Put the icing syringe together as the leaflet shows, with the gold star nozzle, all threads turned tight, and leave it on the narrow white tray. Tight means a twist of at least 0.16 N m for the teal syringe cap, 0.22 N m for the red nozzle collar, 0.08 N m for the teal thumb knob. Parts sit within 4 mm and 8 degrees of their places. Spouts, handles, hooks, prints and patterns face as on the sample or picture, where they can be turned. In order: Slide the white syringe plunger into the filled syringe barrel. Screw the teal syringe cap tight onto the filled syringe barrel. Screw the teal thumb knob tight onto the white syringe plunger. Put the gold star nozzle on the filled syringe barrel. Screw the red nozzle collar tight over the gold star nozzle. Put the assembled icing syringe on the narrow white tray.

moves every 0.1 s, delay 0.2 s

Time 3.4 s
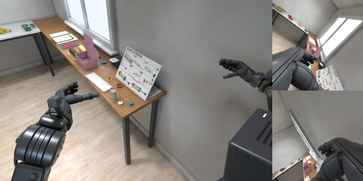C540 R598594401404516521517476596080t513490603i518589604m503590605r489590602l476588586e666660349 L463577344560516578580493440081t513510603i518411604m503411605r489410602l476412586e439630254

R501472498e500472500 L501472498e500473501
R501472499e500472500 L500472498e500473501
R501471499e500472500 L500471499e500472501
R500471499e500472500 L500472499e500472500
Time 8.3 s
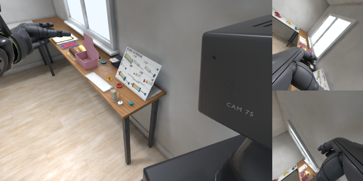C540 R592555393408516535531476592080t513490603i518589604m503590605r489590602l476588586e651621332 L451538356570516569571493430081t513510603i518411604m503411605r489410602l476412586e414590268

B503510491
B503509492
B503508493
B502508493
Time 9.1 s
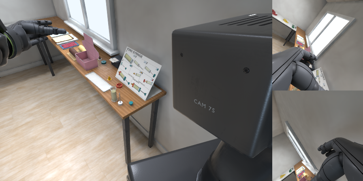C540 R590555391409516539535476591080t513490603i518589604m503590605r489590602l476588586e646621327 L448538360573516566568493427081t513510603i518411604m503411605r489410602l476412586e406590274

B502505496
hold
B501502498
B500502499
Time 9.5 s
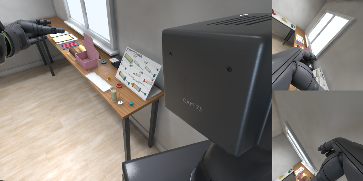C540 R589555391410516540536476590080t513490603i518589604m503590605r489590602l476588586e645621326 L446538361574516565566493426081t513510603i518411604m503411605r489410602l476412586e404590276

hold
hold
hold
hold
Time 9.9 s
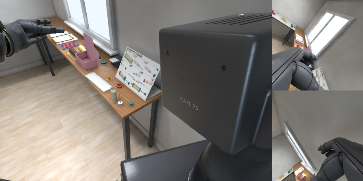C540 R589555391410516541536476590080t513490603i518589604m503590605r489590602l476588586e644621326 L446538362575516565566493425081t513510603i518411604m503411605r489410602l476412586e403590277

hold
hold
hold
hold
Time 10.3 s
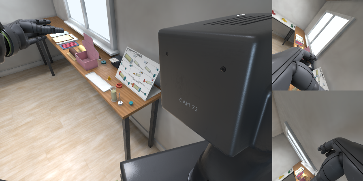C540 R589555390410516541536476590080t513490603i518589604m503590605r489590602l476588586e644621326 L446538362575516565566493425081t513510603i518411604m503411605r489410602l476412586e403590277

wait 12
L499504498498499498500
L497511497496497497500
L494521495493495494500
L491530494490492491500
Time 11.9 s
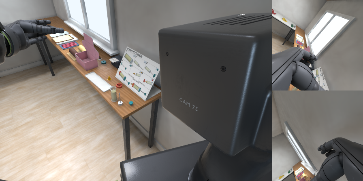C540 R589555391410516541536476590080t513490603i518589604m503590605r489590602l476588586e644621326 L446539362574516565567492426081t513510603i518411604m503411605r489410602l476412586e403590277

L487542492485490487500
L484552490481487483500
L482562489477485480500
L480569488475483479500
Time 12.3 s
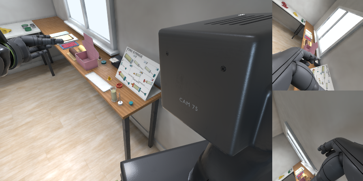C540 R589555390410516540536476590080t513490603i518589604m503590605r489590602l476588586e644621326 L442549360570516569571476434081t513510603i518411604m503411605r489410602l476412586e403591269

L479573488474482478500
L478575488473481477500
L478575488472481477500
L478574488472481477500
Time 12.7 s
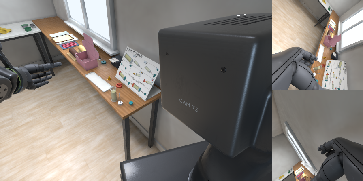C540 R589555390410516540536476590080t513490603i518589604m503590605r489590602l476588586e644621326 L436571357561520577571444458081t513510603i518411604m503411605r489410602l476412586e404587253

L479570489474483478500
L480565490476484480500
L483555491480486483500
L486545492483488486500
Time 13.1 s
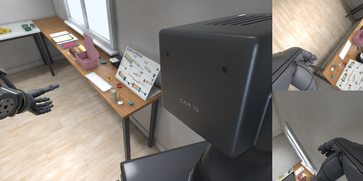C540 R589555391410516541536476590080t513490603i518589604m503590605r489590602l476588586e644621326 L428595354551529581558419492081t513510603i518411604m503411605r489410602l476412586e406582246

L490533493487491489500
L493524495491494493500
L497514497494497496500
hold
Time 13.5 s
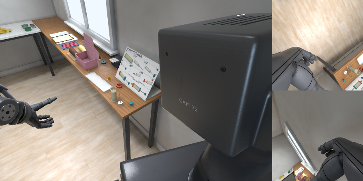C540 R589555390410516541536476590080t513490603i518589604m503590605r489590602l476588586e644621326 L424610352546536581544411514081t513510603i518411604m503411605r489410602l476412586e406582246

hold
hold
hold
hold
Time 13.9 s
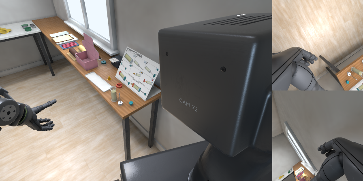C540 R589555390410516541536476590080t513490603i518589604m503590605r489590602l476588586e644621326 L423613352546538581542411518081t513510603i518411604m503411605r489410602l476412586e406583247

hold
L500499498
L500498498
hold
L501499498
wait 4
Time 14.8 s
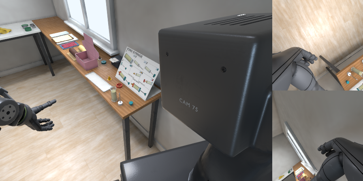C540 R589555390410516541536476590080t513490603i518589604m503590605r489590602l476588586e644621326 L423613352545538581542411519081t513510603i518411604m503411605r489410602l476412586e406583247

B505501504
B514502510
B524503517
B534504524
L497502505 B542505530
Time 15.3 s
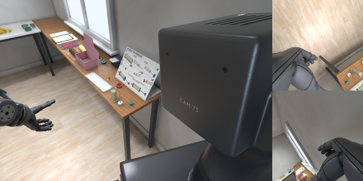C540 R587555392409516540535476590080t513490603i518589604m503590605r489590602l476588586e642621329 L422612351544538581542411519081t513510603i518411604m503411605r489410602l476412586e405583247

B550507535
B555508539
B558508542
B559508543
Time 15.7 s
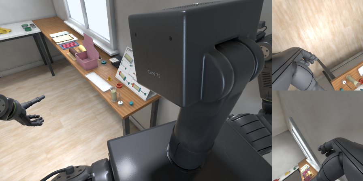C540 R570555412407516532528476593080t513490603i518589604m503590605r489590602l476588586e630621353 L408612358538538584540411522081t513510603i518411604m503411605r489410602l476412586e400583252

B559509542
B558509541
B554508539
B549507535
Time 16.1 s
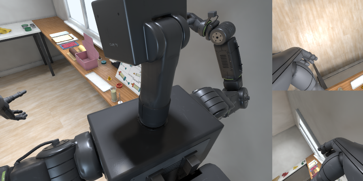C540 R541555438403516520516476596080t513490603i518589604m503590605r489590602l476588586e609621386 L387613365527538588537411527081t513510603i518411604m503411605r489410602l476412586e392583258

B541505530
B533504524
B523503517
B514502509
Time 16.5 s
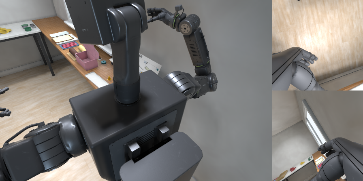C540 R517555455402516511507476597080t513490603i518589604m503590605r489590602l476588586e587621412 L370613368519538590534411530081t513510603i518411604m503411605r489410602l476412586e386582262

B505501502
B502503496
B502507490
B505512483
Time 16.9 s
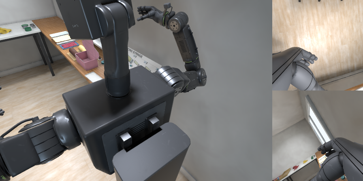C540 R505555462402516507503476597080t513490603i518589604m503590605r489590602l476588586e580622419 L362613368515538591533411532081t513510603i518411604m503411605r489410602l476412586e383582263

B507516477
B510520472
B512524466
B513528460
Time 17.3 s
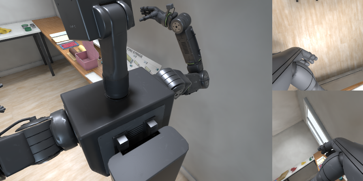C540 R508555460402516512507476597080t513490603i518589604m503590605r489590602l476588586e579621415 L361612373519538590534411530081t513510603i518411604m503411605r489410602l476412586e376583268

B515532455
B517535451
B519538445
B521541440
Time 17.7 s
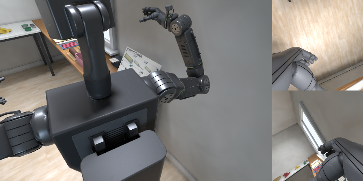C540 R510555457403516521516476596080t513490603i518589604m503590605r489590602l476588586e577621404 L355613384527538588537411527081t513510603i518411604m503411605r489410602l476412586e358583280

B522545436
B524548432
B526550428
B527552424
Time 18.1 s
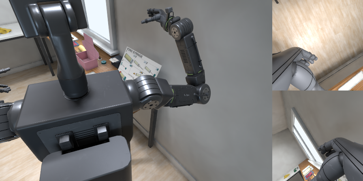C540 R514555450409516538534476591080t513490603i518589604m503590605r489590602l476588586e570621387 L349612407543538582541411520081t513510603i518411604m503411605r489410602l476412586e334583302

B528554421
B529557419
B531558416
B531560414
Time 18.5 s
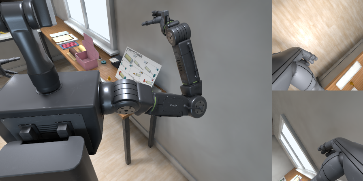C540 R517555441419516557552476582080t513490603i518589604m503590605r489590602l476588586e559621368 L346612435560538571544411510081t513510603i518411604m503411605r489410602l476412586e309583335

B532560412
B533561411
B534562410
B533563409
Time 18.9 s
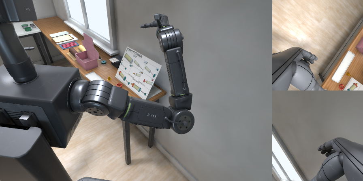C540 R517555431435516575571476566080t513490603i518589604m503590605r489590602l476588586e540621350 L350612466575538554546411499081t513510603i518411604m503411605r489410602l476412586e290583378

B533562409
B533562410
B533562411
B532561411
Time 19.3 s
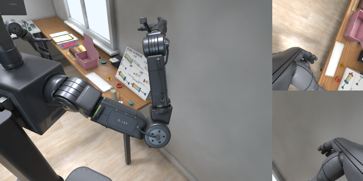C540 R515555421457516589586476546080t513490603i518589604m503590605r489590602l476588586e517621336 L363613498587538533544411488081t513510603i518411604m503411605r489410602l476412586e283583428

B532560413
B531559415
B530557417
B529555419
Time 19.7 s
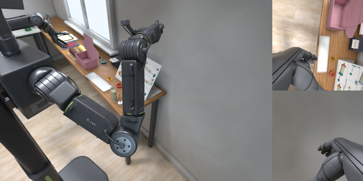C540 R511555411481516597594476523080t513490603i518589604m503590605r489590602l476588586e491621329 L383613524592538510539411477081t513510603i518411604m503411605r489410602l476412586e288583477

B528553423
B527551426
B525549430
B523546434
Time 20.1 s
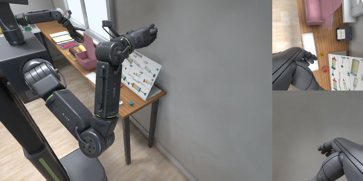C540 R505555404504516599597476500080t513490603i518589604m503590605r489590602l476588586e466621328 L407613543592538488533411468081t513510603i518411604m503411605r489410602l476412586e303583520

B521543438
B520540442
B518537447
B516534453
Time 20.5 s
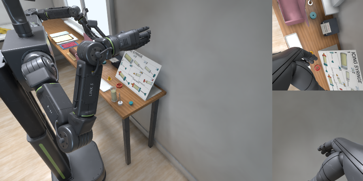C540 R499555399523516596595476482080t513490603i518589604m503590605r489590602l476588586e447621332 L430613555588538471526411463081t513510603i518411604m503411605r489410602l476412586e323583551

B514530458
B513526463
B511522468
B508518474
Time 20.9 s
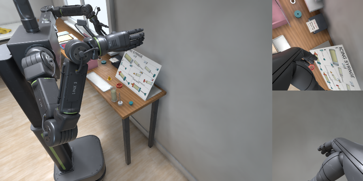C540 R495555396534516592592476470080t513490603i518589604m503590605r489590602l476588586e433621337 L445613560583538460521411460081t513510603i518411604m503411605r489410602l476412586e341583571

B506514480
B504510487
B503505493
hold
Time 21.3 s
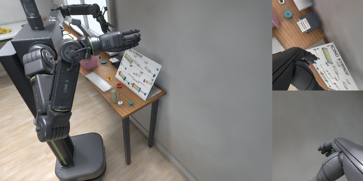C540 R492555395542516589589476462080t513490603i518589604m503590605r489590602l476588586e425621341 L457613562579538453518411458081t513510603i518411604m503411605r489410602l476412586e352583581

hold
hold
hold
hold
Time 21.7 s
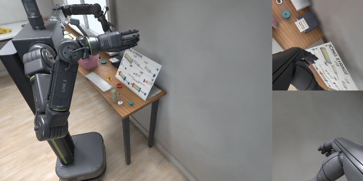C540 R491555394544516588589476460080t513490603i518589604m503590605r489590602l476588586e424621342 L459613562579538451517411458081t513510603i518411604m503411605r489410602l476412586e355583583

hold
hold
Lr500506501l500501500
Li501500500m501500500r500528499l501515506
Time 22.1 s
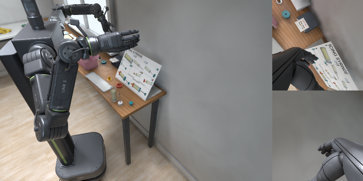C540 R491555394544516588589476460080t513490603i518589604m503590605r489590602l476588586e424621342 L459612562579538451517411458081t513510603i518411604m503411605r489410602l476412586e355583583

Li502500500m502500500r501552479l504541500
Lr502547457l506552479
Lr500526460l504537462
Lr500504476l501514466
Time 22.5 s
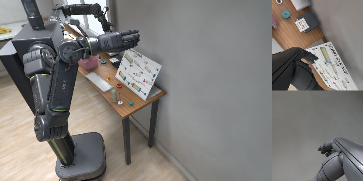C540 R491555394544516588589476460080t513490603i518589604m503590605r489590602l476588586e424621342 L459612562579538451517411458081t513510603i519411604m504411605r491441599l478431592e355583583

Lr500500491l500500482
Lr500500496l500500494
L499500498500501499500t500495501i500508501m500505500r501500498l501500498
L499502496501503498500t500490501i500513501m500511500r501500499
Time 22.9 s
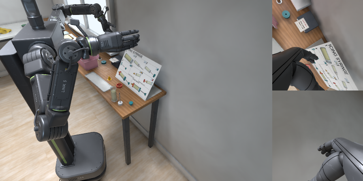C540 R491555394544516588589476460080t513490603i518589604m503590605r489590602l476588586e424621342 L459613562579538451517411458081t513511603i520411604m505411605r491466558l481468552e355583583

L500505491502507496500t500488501i500514501m500512500
L501509486504512494500t500487500i500511500m500512500
L502513480505517491500t500488500i500511500m500512500
L504517474507523488500t500488500i500510500m500512500
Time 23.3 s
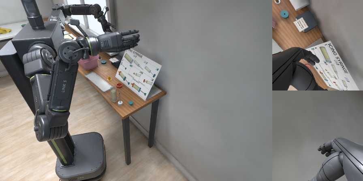C540 R491555394544516588589476460080t513490603i518589604m503590605r489590602l476588586e424621342 L459613561578537449514411456067t513501605i520423606m505420605r492466556l482468550e354582583

L505521468508528485500t500487500i500510500m500512500
L506524463509532482500t500496500i500502500m500502500
L507526459510534481500t501485497i500508498m500507498r500500498l500499498
L507527458510536480500t500499500i500503500m500504500r500500499l500499500
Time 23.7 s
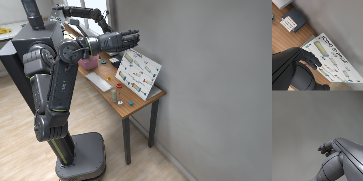C540 R491555394544516588589476460080t513490603i518589604m503590605r489590602l476588586e424621342 L460618553569532435493414450038t513487605i520436606m505435605r492466556l482468550e354583583

L508527457511536480500t500496499i500504499m500503499
L508527457511537480500t501485496i499509498m500508498r500500499l500500499
L508527456511536480500t500498500i500501500m500501500r500500501l500501500
L508527455511537480500t499505501i501496501m500499501
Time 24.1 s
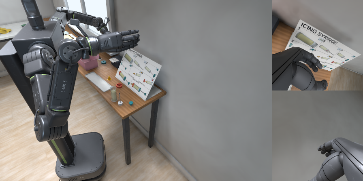C540 R491555394544516588589476460080t513490603i518589604m503590605r489590602l476588586e424621342 L462626541549529418461423450026t513479604i520441605m505440605r492466555l482467550e359589584

L508527455510536480500
L508526454511537480500m500498501
L508525454511537480500i500499500
L508525454511537480500
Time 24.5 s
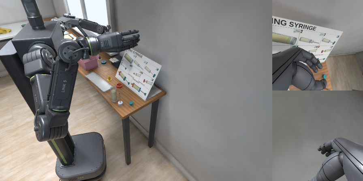C540 R491555394544516588589476460080t513490603i518589604m503590605r489590602l476588586e424621342 L464636524515532407424443468025t512479604i520441605m505441605r492466555l482468550e369601584

L508526453511537480500
L508526453511536480500
L507525453511536479500e547533474
L507525452510536480500e548528472
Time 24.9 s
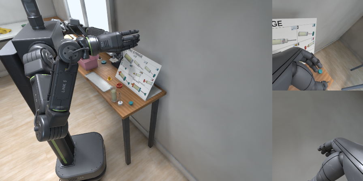C540 R491555394544516588589476460080t513490603i518589604m503590605r489590602l476588586e424621342 L467645510485543411407464498028t512481604i520440605m505440605r492466556l482468550e382616580

L506525452510537480500
L506525452511537480500
L506524452511537479500
L506524452511536479500
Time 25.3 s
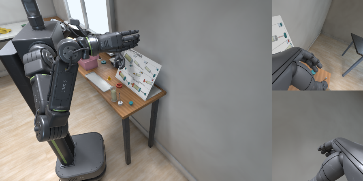C540 R491555394544516588589476460080t513490603i518589604m503590605r489590602l476588586e424621342 L469654495463558427407484534028t512481604i520440605m505440605r492466556l482468550e397626571

L505524453510535480500
L504523456510533482500
L503523462509529484500
L502527469507524486500
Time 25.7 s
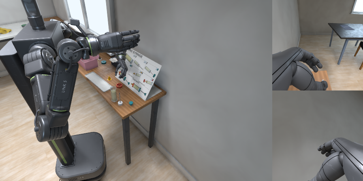C540 R491555394544516588589476460080t513490603i518589604m503590605r489590602l476588586e424621342 L470661482454573449423496564028t512481604i520440605m505440605r492466556l482468550e413632559

L501533477505518489500
L500539485504511493500
L499539493502506496500
L499535498
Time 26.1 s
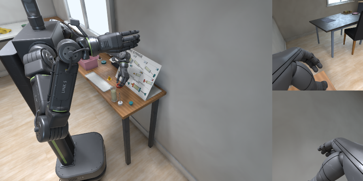C540 R491555394544516588589476460080t513490603i518589604m503590605r489590602l476588586e424621342 L472671469455585473449500586028t512481604i520440605m505440605r492466556l482468550e422634547

L499526500
hold
hold
hold
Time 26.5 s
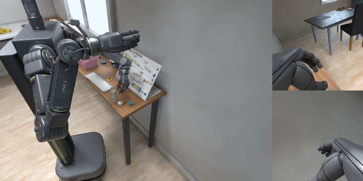C540 R491555394544516588589476460080t513490603i518589604m503590605r489590602l476588586e424621342 L472683467457587477454500589028t512481604i520440605m505440605r492466556l482468550e422638542

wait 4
L499499502
hold
hold
hold
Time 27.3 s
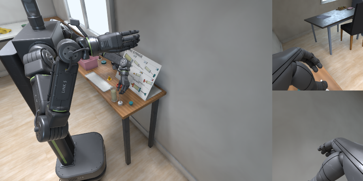C540 R491555394544516588589476460080t513490603i518589604m503590605r489590602l476588586e424621342 L472685467457587477453500588028t512481604i520440605m505440605r492466556l482468550e422639542

L498507502
L498516502
L498527502
L499534502e499508488
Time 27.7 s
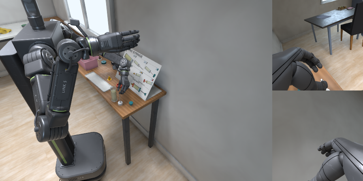C540 R491555394544516588589476460080t513490603i518589604m503590605r489590602l476588586e424621342 L472686468457587477453500589028t512481604i520440605m505440605r492466556l482468550e422639542

L499539501
L499541501
L498539501
L499534500
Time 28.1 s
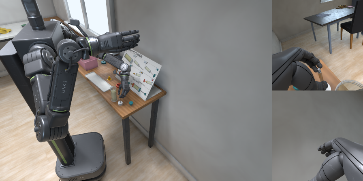C540 R491555394544516588589476460080t513490603i518589604m503590605r489590602l476588586e424621342 L472697468457587477454500589028t512481604i520440605m505440605r492466556l482468550e421641538

L498527500
L499520501
L499512501
hold
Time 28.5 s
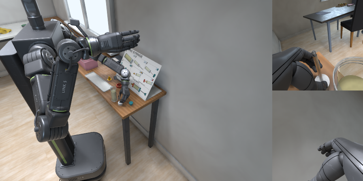C540 R491555394544516588589476460080t513490603i518589604m503590605r489590602l476588586e424621342 L472708468457587477453500589028t512481604i520440605m505440605r492466556l482468550e421645532

hold
Lt501498500i500502500m500503500
Lt501496500i500504500m500505500
Li500504500m500505500
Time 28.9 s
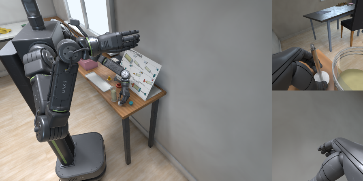C540 R491555394544516588589476460080t513490603i518589604m503590605r489590602l476588586e424621342 L472710468457587477453500588028t512481604i520440605m505440605r492466556l482468550e421646531

Lt500497500i500504500m500505500
Lt500497500i500504500m500505500
Li500504500m500505499
Lt500497500i500505500m500503499
